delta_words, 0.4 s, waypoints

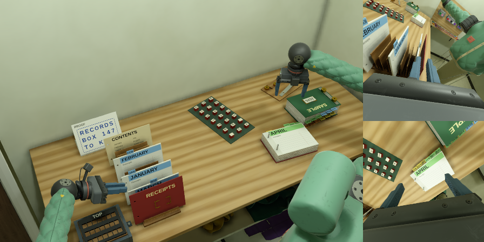R 468 1130 1330, 0 100 0, 100 0 -9, 102. L -221 1185 868, 89 33 32, 42 -26 -87, 15. Base. Camera 1388, 0 70 72, 100 1 0

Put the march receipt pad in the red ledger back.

R right 0 L left 25 down 82 near 15 tipaway 3 tipleft 1 B500500500
